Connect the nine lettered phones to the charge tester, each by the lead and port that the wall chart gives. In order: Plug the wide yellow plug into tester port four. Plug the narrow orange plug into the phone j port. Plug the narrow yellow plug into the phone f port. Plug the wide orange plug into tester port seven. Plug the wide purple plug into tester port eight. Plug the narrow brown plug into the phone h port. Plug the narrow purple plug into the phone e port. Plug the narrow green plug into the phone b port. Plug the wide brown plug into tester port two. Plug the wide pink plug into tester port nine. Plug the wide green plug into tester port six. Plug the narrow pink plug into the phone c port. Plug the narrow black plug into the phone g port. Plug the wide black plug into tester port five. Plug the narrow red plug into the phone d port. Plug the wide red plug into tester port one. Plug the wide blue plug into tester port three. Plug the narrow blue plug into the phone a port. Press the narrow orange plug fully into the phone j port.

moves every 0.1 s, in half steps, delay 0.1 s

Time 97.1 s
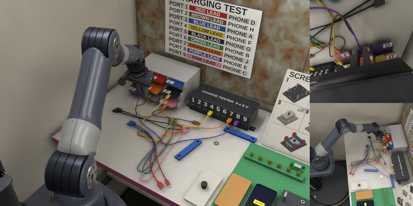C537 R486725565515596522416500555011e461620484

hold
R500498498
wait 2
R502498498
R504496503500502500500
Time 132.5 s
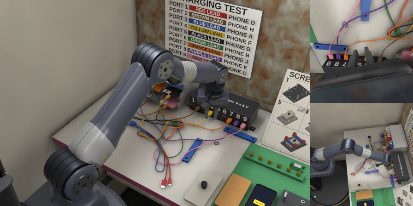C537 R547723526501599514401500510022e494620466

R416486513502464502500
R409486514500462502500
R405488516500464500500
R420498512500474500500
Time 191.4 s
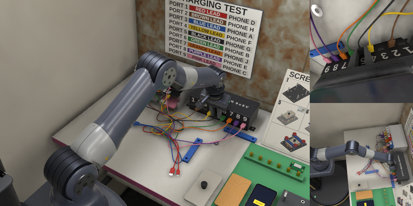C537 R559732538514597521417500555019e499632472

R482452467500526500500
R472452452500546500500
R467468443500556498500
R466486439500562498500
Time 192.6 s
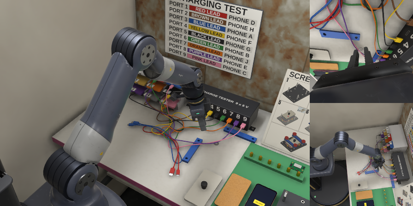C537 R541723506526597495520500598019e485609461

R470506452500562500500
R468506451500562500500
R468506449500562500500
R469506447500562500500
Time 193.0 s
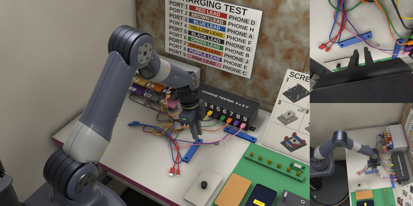C537 R534725496520597484563500578019e483607460

R468506449500562500500
R464506449500562500500
R463506445500562500500
R461506442500560500500
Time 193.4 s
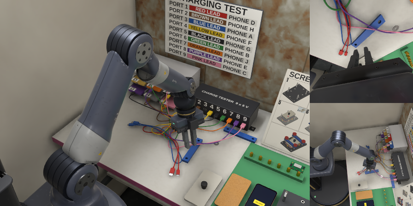C537 R527727485511597477591500541019e483605457

R458506438500560500500
R458508438500556500500
R466514451500538500500
R478520469500518500500
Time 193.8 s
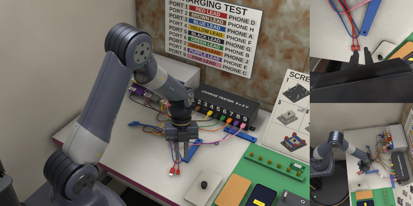C537 R518728472500597474600500499019e483602452

R490514485
hold
R500498498500500500500
hold
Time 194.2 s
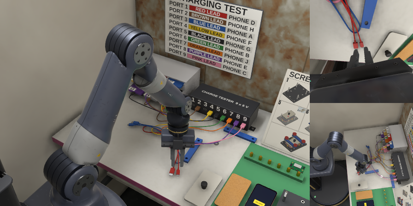C537 R516731469499597474600500494019e483602452

hold
R500502500502500500481
R503510496510502499500
R505518491518506498500
R505520491522506499500
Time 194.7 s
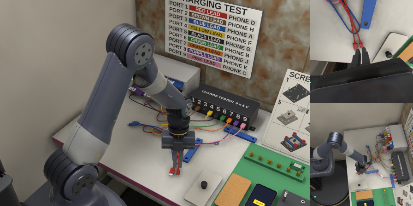C537 R517733468499598481600500492000e485602450

R503520492520504499500
R503520494516502498500
R503520496512502500500
R500518498
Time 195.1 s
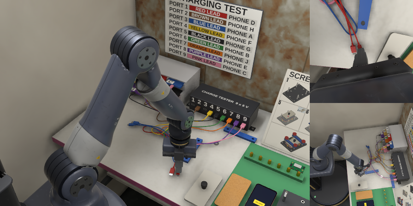C537 R518738467499600494599500490000e488603448

R500514498
hold
R502508498
R511508495500500500500
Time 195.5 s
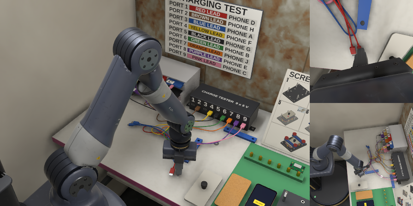C537 R518738467499600495599500489000e489603448

R521508493
R529508492
R500500498500500500510
R500500498500500500505
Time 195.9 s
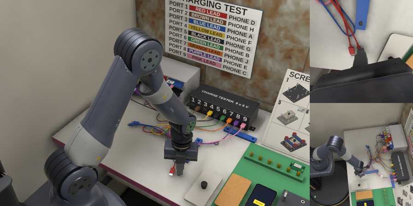C537 R519738467499600496599501489004e489603447

hold
hold
hold
R500494500
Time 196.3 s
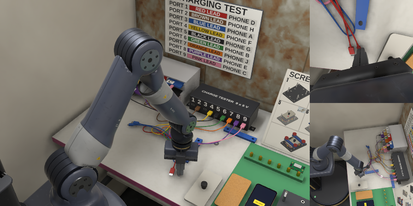C537 R519738467499600495599501489000e489603447

R500488498498500500523
R497490490494498499500
R498494482488496498500
R499494480488496500500
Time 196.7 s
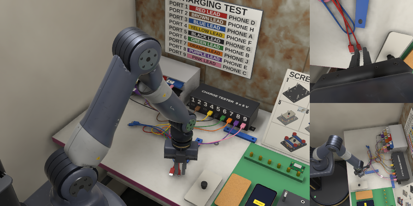C537 R519737465499600491600500491022e488603447

R498496484490498501500
R499498490
hold
hold
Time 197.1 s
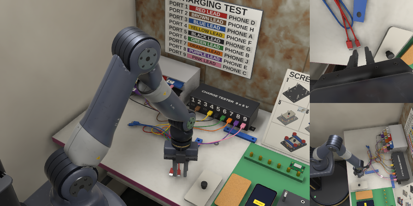C537 R519736463499599486600500492023e488603447

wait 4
R498500500
hold
R498500500
hold
hold
R500506502500498500500
R499510504500496500500
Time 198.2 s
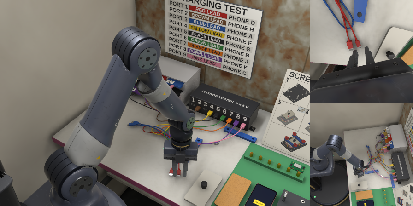C537 R518737463499599486600500492023e488603448

R499512504500496500500
R499512504
R500510502
R500506500
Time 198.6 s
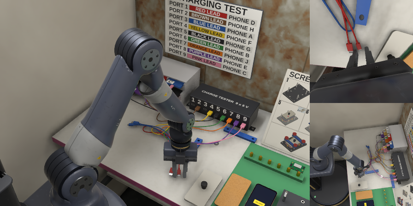C537 R518740464499599486600500494023e490605450

R494502499
R488500498
R488500498
R492500501
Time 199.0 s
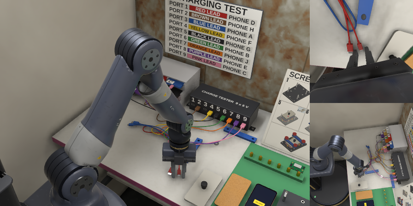C537 R517740464500599486600500494023e489605450

R501500504
R511500508
R511500506
R507500505
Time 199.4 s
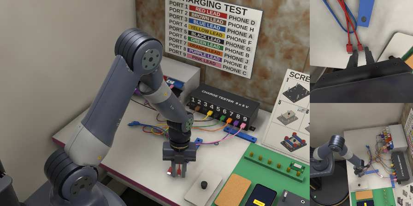C537 R518740465499599486600500494023e489605450

R504500513
R499500520
R498500516
R499500508
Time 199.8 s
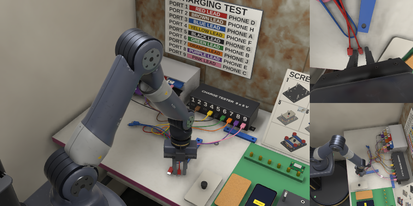C537 R518740468499599486600500494023e489606452

R502502502
R500504500
R500504500
R500504500500500500477
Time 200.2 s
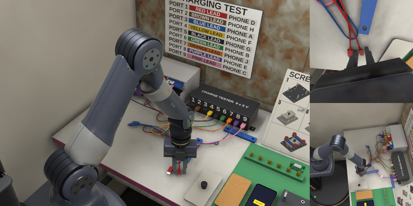C537 R518740469499599486600500494023e489606452

hold
hold
hold
hold
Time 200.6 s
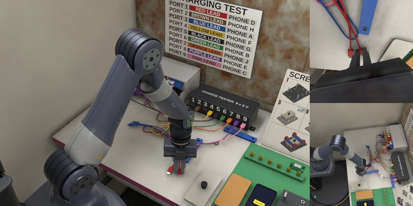C537 R518740469499599486600500494011e489606452

hold
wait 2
R500484502
R494464511500498498500
R481452536500486500500
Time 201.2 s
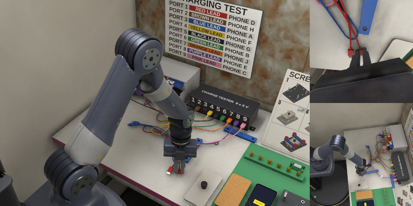C537 R518738470499599486600500494011e487604451

R471450565500474500500
R463456584500462500500
R460466592500456500500
R459468596500448502500
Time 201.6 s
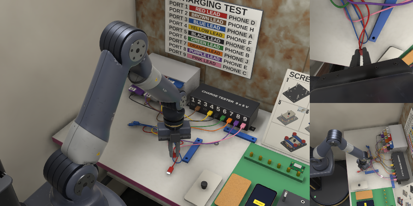C537 R512728485503599486599499517011e476601456

R460470594500444502500
R458472593500440500500
R458474593502438500500
R458476591502438502500
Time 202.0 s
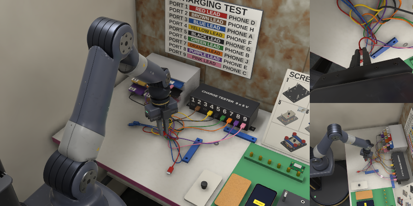C537 R502721506509599488582500558011e468602462

R456478591500438502500
R456482589500438500500
R456484587502436500500
R455486585502436500500
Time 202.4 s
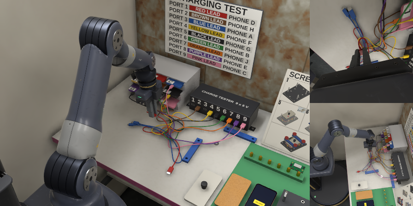C537 R492717527513599493545500589011e462605470

R452486587500438500500
R450488588500436500500
R448492588500436502500
R446494586502438502500
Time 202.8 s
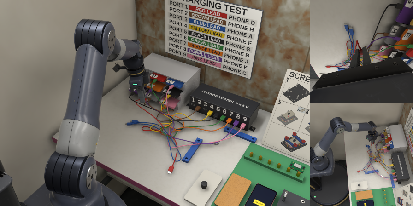C537 R482715547515599500497500600011e457611478

R444496587502438500500
R440500589502438500500
R438506589500440502500
R440512589500444502500
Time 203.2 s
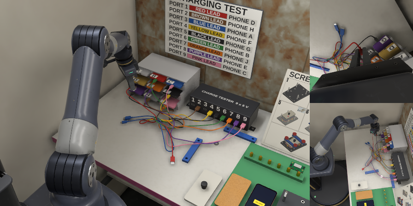C537 R469715566513599507452500587011e451622488

R453518585502448500500
R501528551502452500500
R549536510502460500500
R559536498502474502500
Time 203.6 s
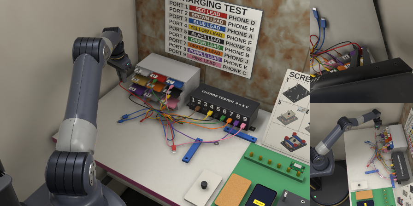C537 R464720581510599511422501563011e452633494

R540532499500488500500
R520518501
hold
hold
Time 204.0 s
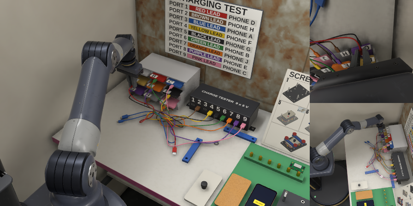C537 R472726581508599512417500556011e455636496

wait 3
R501498496
R503496494
hold
hold
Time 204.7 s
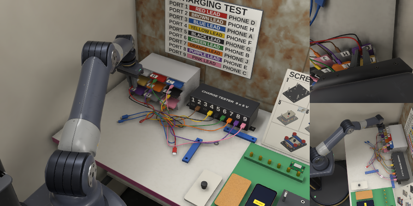C537 R472726580509599512417500556011e455636495

hold
R502498498
R506496501502498502500
R508496503
R507496505
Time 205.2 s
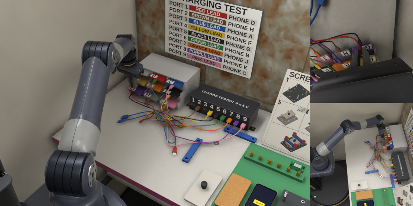C537 R473726581508599513417499555011e456636495

R507498507
R507498509500500500500
R509498509
R510498513
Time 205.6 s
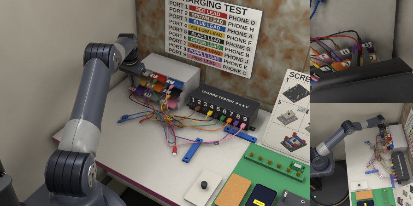C537 R474726582507599511417500555011e457639497

R512498516
hold
R502500500500500500500
hold
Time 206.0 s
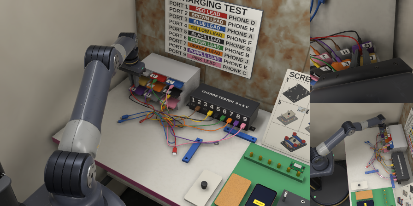C537 R474726582506599509417500555011e457640497

hold
hold
hold
hold
R501498496
